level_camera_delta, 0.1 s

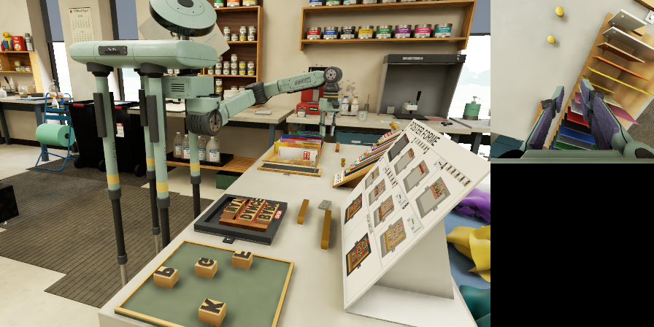R 373 253 1342, -1 100 -1, -100 -1 -7, 29. Base. Camera 365, 0 29 96, 100 -2 0

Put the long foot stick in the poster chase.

R538500551501518498500 B500500500
